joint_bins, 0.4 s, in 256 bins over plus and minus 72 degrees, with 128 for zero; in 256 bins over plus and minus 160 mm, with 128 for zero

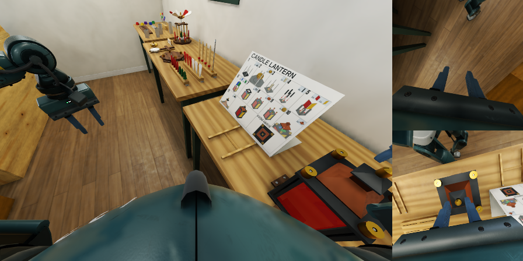R joints 54 114 -26 134 -48 100 -82, 208 -345 285, -8 16 -98, 91 42 -1, 34. L joints 98 72 -90 113 -84 97 -93, 400 339 182, -1 0 -100, -72 70 0, 40. Torso joints 424. Base. Head 0 49. Camera 108 0 489, 66 0 -75, 0 -100 0

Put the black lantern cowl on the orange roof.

131 147 120 115 132 133 101 78 128 128 128 128 128 128 128 93 128 128 128 128 128 128
